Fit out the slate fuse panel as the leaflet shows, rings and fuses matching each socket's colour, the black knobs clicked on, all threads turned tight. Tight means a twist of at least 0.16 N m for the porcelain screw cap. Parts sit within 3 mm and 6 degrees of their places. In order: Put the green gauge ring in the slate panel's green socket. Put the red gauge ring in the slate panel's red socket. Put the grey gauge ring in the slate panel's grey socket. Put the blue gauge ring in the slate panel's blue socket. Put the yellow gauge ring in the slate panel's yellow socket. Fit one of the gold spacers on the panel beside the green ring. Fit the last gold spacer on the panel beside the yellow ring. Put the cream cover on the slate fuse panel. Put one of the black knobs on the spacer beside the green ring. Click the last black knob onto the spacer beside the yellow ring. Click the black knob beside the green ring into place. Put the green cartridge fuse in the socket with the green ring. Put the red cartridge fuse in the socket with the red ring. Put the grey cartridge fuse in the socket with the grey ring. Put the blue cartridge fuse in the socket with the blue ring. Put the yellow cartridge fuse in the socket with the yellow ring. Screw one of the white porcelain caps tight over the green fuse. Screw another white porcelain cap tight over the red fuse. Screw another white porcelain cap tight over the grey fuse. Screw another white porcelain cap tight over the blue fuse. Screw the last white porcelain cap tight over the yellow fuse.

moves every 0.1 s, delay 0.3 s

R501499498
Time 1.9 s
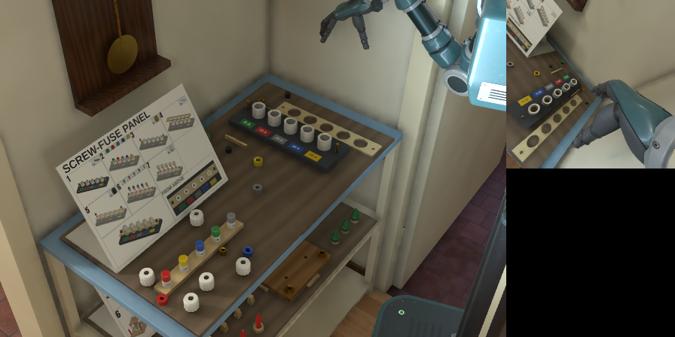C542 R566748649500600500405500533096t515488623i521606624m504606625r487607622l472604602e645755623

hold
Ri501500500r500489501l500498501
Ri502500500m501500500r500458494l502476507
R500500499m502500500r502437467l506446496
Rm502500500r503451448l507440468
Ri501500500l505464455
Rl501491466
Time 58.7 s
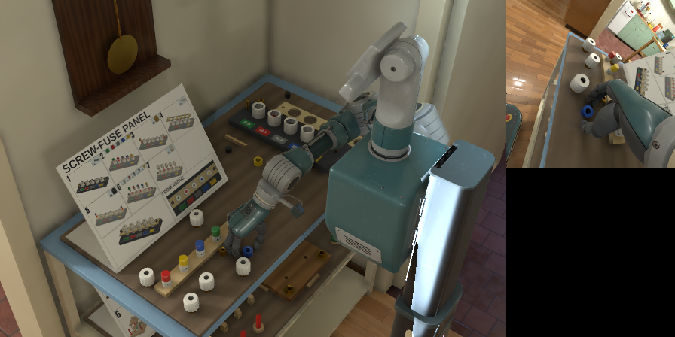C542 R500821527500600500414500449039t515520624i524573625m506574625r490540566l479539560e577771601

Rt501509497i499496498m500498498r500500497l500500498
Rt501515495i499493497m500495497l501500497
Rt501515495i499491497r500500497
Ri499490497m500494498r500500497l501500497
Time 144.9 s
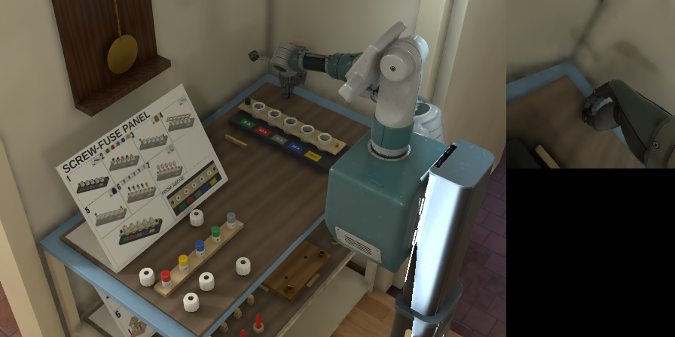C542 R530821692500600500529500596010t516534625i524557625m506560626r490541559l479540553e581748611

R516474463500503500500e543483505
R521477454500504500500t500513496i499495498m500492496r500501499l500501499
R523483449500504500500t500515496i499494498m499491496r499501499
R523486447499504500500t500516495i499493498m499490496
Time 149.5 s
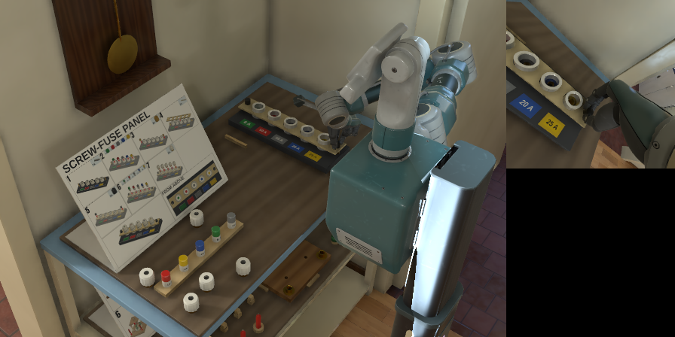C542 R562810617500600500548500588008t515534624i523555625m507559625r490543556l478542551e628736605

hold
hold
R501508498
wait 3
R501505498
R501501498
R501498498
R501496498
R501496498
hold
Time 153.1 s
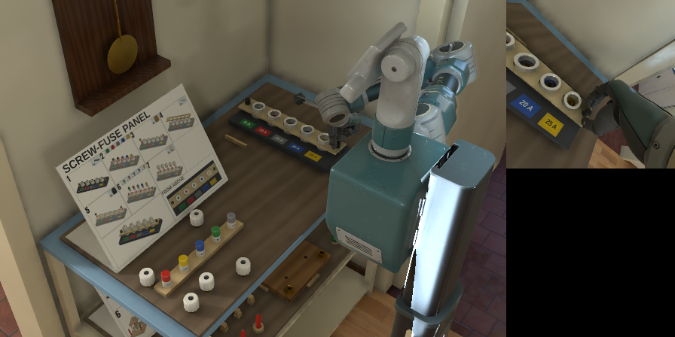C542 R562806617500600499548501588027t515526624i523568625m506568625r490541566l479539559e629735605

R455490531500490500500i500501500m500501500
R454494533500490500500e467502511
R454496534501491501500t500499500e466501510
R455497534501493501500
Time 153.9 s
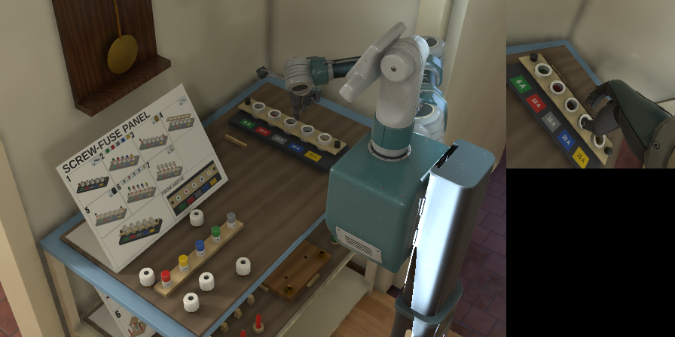C542 R531797640500600499527501596029t515525624i523569625m506569625r490541566l479539559e606737612

R455501535501494501500e454500500
R456504535501493501500
R463510530501494501500
R473514522501495501500
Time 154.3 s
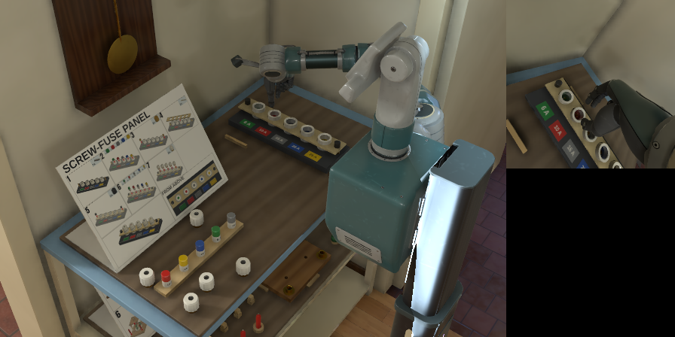C542 R513797654501600499518501598031t515524624i523569625m506570625r490541566l479539559e588738613

R484514513
R494508505
hold
R502499499501500500500
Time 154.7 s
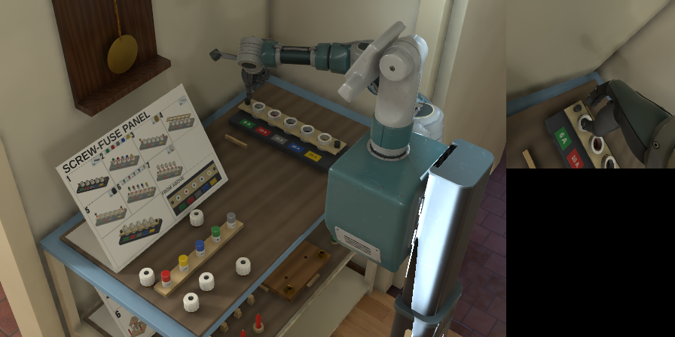C542 R498802666500600499510501600031t515524624i523569625m506570625r490541566l479539559e575741611

hold
R500500499
hold
hold
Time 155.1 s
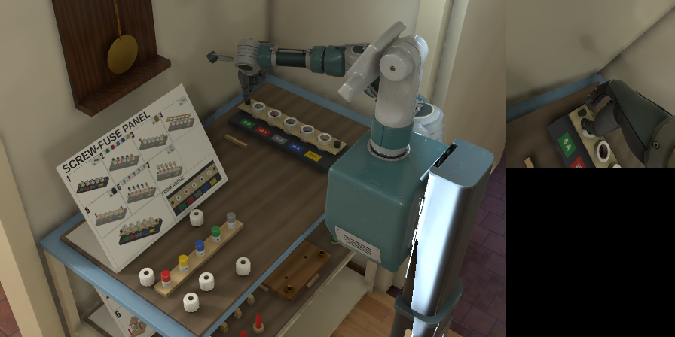C542 R498802667500600500510500600031t515524624i523569625m506570625r490541566l479539559e574741611

hold
R500506500
R500513501
R500516501
R500513500
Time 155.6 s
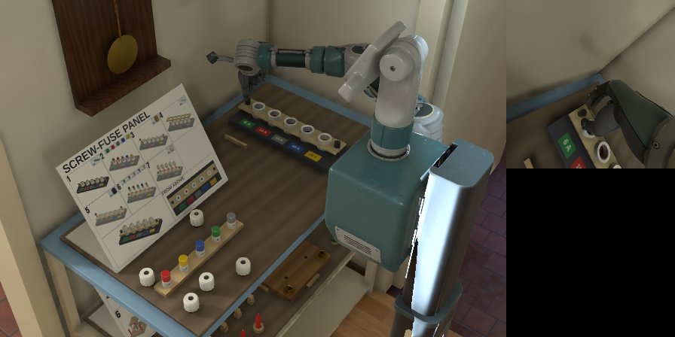C542 R498803667500600500510500600031t515524624i523569625m506570625r490541566l479539559e574742611

R500507499
hold
hold
hold
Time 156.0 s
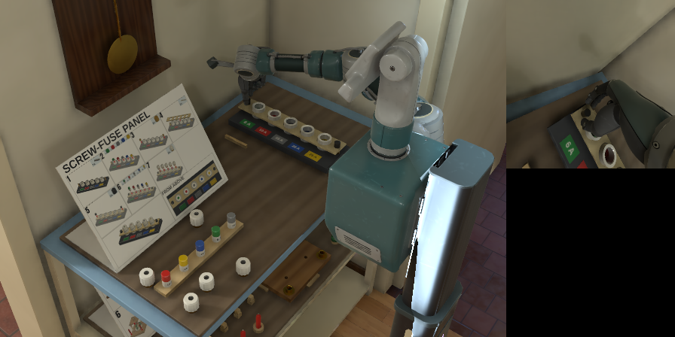C542 R498808667500600499510500600031t515524624i523569625m506570625r490541566l479539559e572744610

Rt500505500i500495500m500495500
hold
Ri500495500m500495500
Rt500504500i500495500m500495500
Ri500495500m500495500
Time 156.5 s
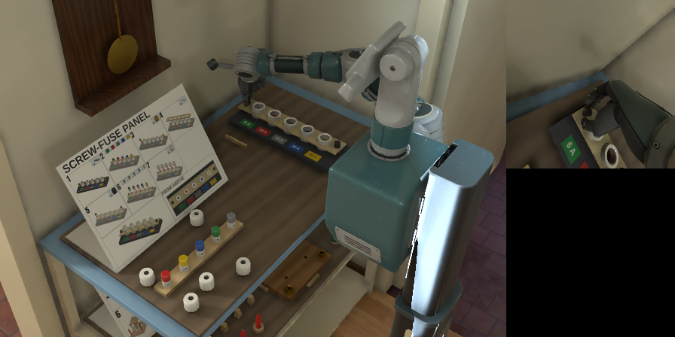C542 R498809667500600500510500600022t515528624i523565625m506565625r490541566l479539559e572744610

Rt500503500i500495500m500495500
Rt500504500i500495500m500495500
Rt500499500i500495500m500500499
Ri500495500m500501499
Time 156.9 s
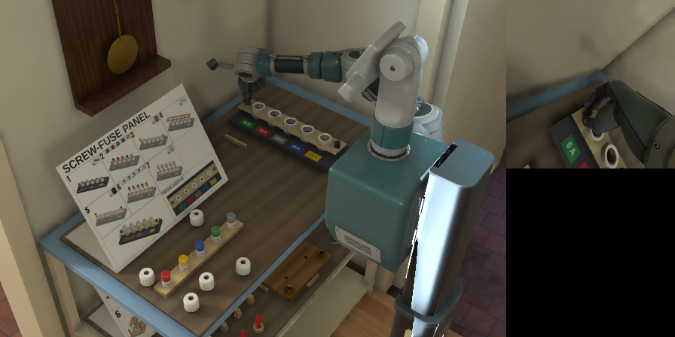C542 R498809668500600500510500600014t515531624i524559625m506560626r490541566l479539559e572744610

Rt500502500i500499500m500498500
R500500498t501515496i499494497m499492497r500500499l500501499
Rt502522493i498491496m499489496r500500497l501500497
Rt502523491i498489495m499488494l501500497
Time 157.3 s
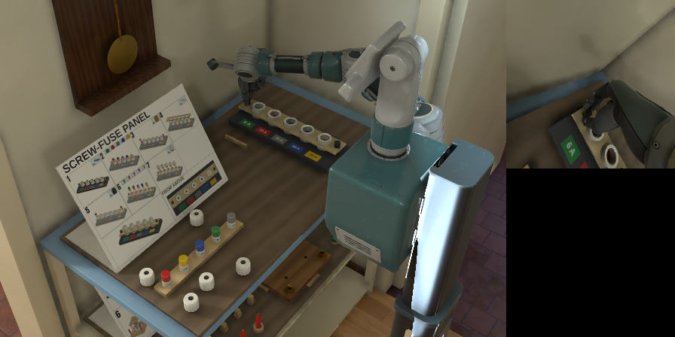C542 R498809668500600500510500600013t515530624i524556626m506560625r490541566l479539559e572744610

Rt502524491i497489495m500487494r500500497l501501497
Rt502524491m500486494r500500497l501500497
Rt502524490r500500497l500500498
Rt502525490m499485493r500500497l500500498
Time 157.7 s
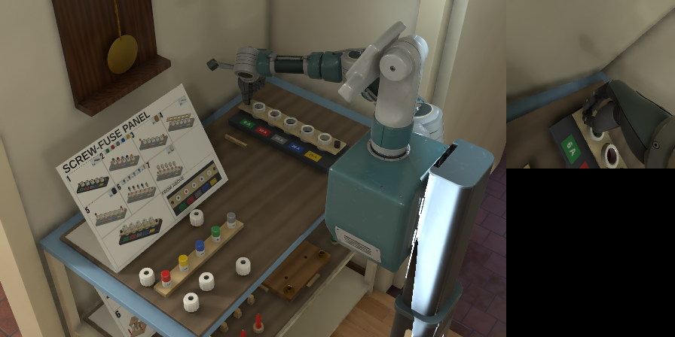C542 R498809667500600500510500600008t515534624i524554624m506559625r490541562l479540556e572744610

Rt502526489i498489495r500501497l500500498
R500501499i498488495m499484492l500501498
R500503499t502527488r500501498
R500505499t502528488m498483491r500501498l500501499
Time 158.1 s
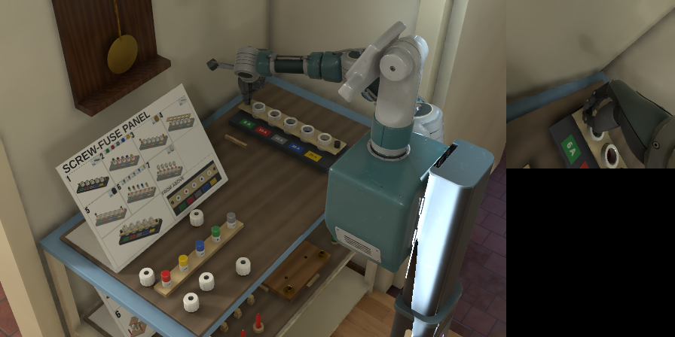C542 R498809667500600500510500600008t515534624i523554624m507559626r490541559l479540553e572744610

R501507498t503531486i496488495m498482491l500501499
R501509498t503532485i496488494m498481490r499501499
R501510498m498482491r499501499l500501499
Rm494481490
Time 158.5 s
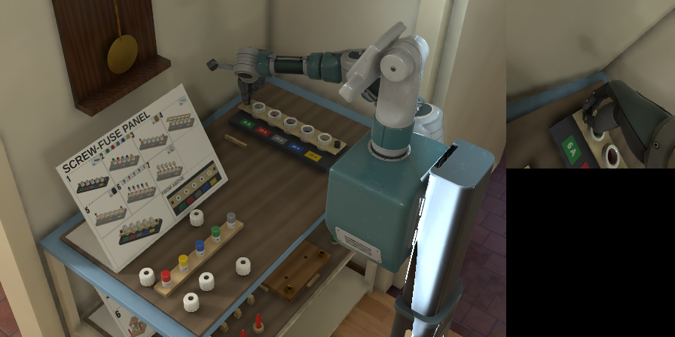C542 R498809668500600500510500600007t515534624i524553624m507559625r490542557l478541551e572745610

hold
Rt504531485i498491496m499480489
Rt503530486i499495498m498479489
hold
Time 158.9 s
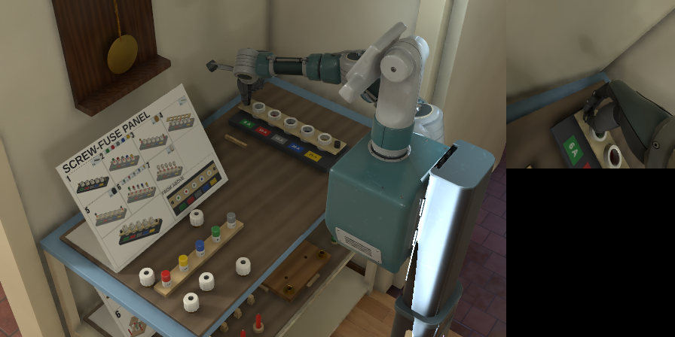C542 R497810668500600500509500600003t516536623i522549622m507560625r490543556l478542551e571745609

Ri499491496m502483493
R504503497
hold
R504502497t499526487
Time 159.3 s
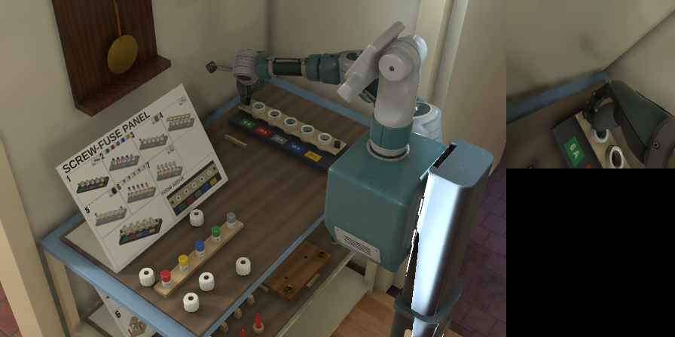C542 R497811668500600500509500600000t521541622i523550623m505559624r490543556l478542551e571745609

R504499497i495489495
R504496498m505484493
R504494498i495487494
Rt497526486m502481491
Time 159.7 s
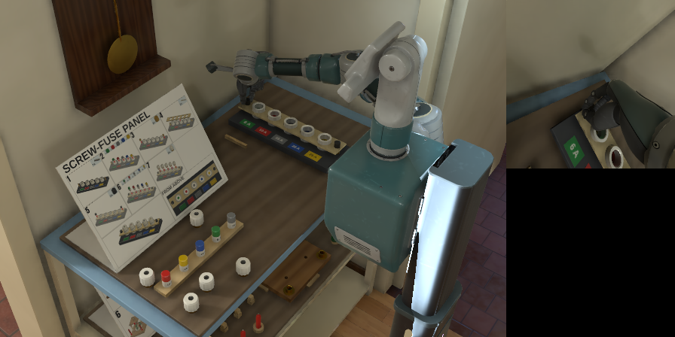C542 R497811668500600500509500600000t522542622i524551624m501557624r490543556l478542551e572745609

Rt497527486i497485493
Rt495520489i497483493
hold
Rt497518491i494482492
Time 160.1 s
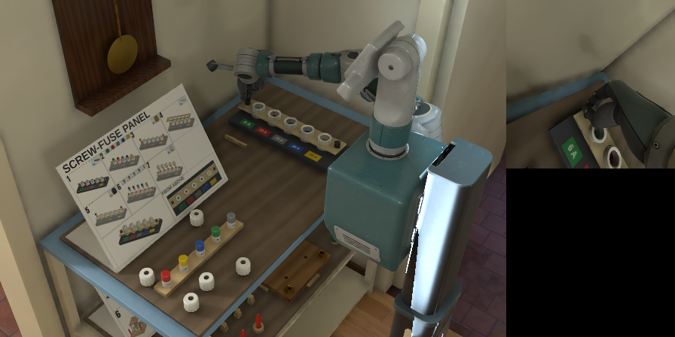C542 R497810668500600500509500600000t524548620i522553625m502555625r490543556l478542551e572745610

Rt495509496i492488495m504491495r500499502l500499501
Rt492492502i494501498m505504499r500499503l501498505
Rt490479504i496510499m504513501r500498508l500499506
Rt489476505i499510500m502513501r500499505l501499507
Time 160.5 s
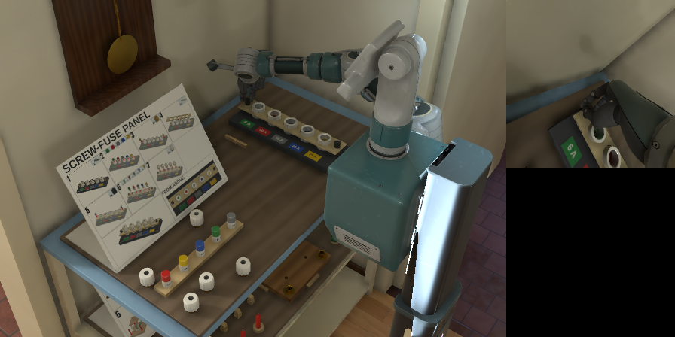C542 R498810668500600500510500600000t526548620i527556626m503554625r490542557l478541551e573745610

Rt487475504i500509500m501511500
Rt491486501i499504500m500504500r500500502
Rt498498500
Rt501503500m500499500r500500502
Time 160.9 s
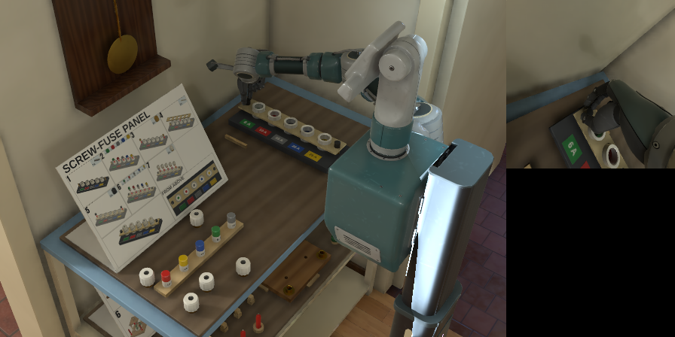C542 R498809667500600500510500600029t514524624i524566625m506569625r490541563l479540559e573745610

Rt502505500m500499500r500500502
hold
hold
hold
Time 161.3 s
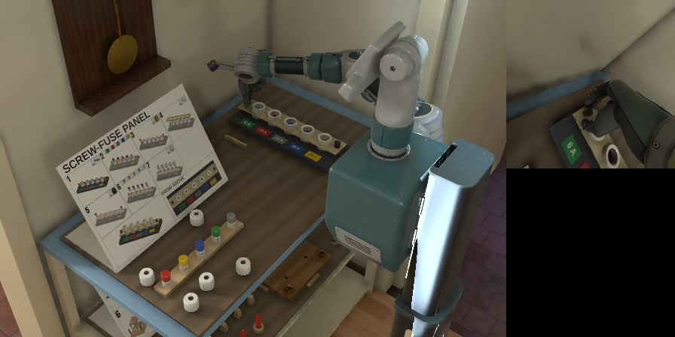C542 R498810667500600500510500600028t514525624i523567625m506568625r490540565l479540559e572745610

Rt501500500
R500498499
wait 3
Rt500504500i500495500m500495500
hold
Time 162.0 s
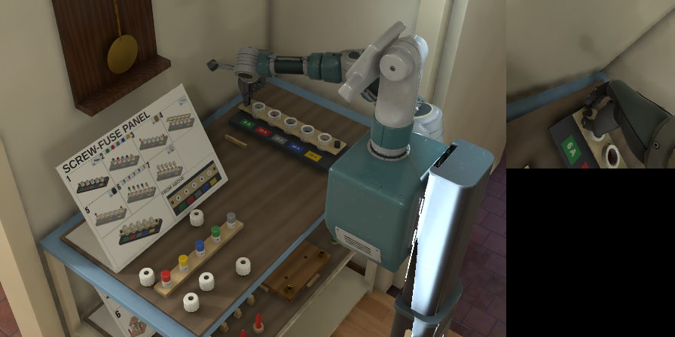C542 R498809668500600500510500600026t515526624i523567625m506568625r490540566l479540559e572745610

Rt500504500i500495500m500495500
Rt500504500i500495500m500495500
Rt500504500i500495500m500495500
Rt500499500i500495500m500495500
Ri500495500m500500499
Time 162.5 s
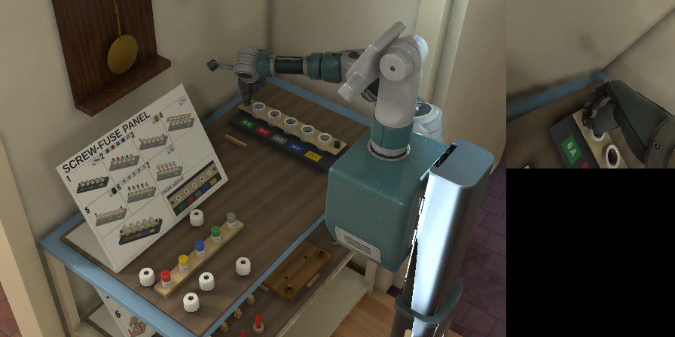C542 R498809668500600500510500600014t515531624i523560626m506561625r490540566l479540559e572745610

Ri500494500m500501499
Rt500502499i500499499m500498499
Rt500509498i499497498m500494499r500500499l500500499
Rt500511497i499496497m500493498r500500497l500500497
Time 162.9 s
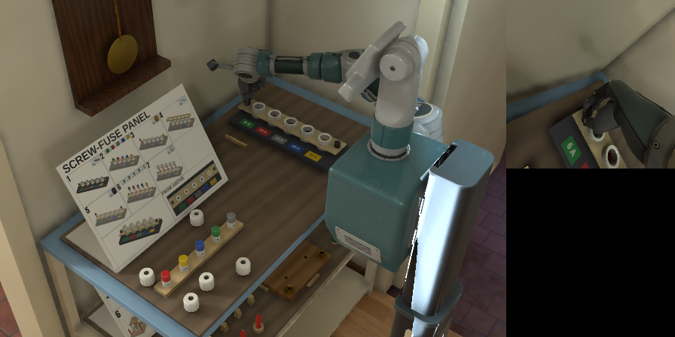C542 R498809668500600500510500600013t515530624i524555626m506561625r490540566l479540559e572745610

Rt501511497i499494498
Rt501511497m499493497r500500497l501501497
Rr500500497
Rt500511497l501501498
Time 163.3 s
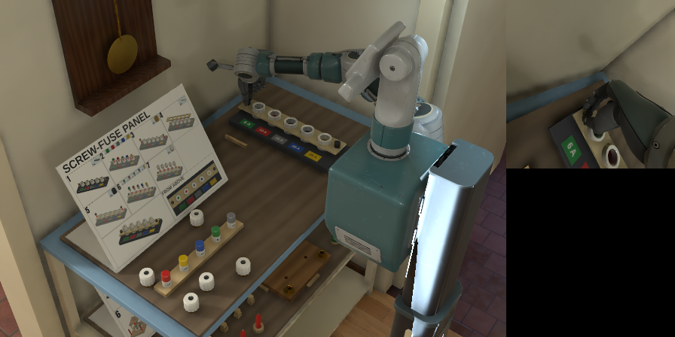C542 R498809668500600500510500600010t516532624i524555625m507559626r490540564l478540557e572745610

Rr500500497l500500498
hold
Rr500501497l500500498
R501498498
R501497498
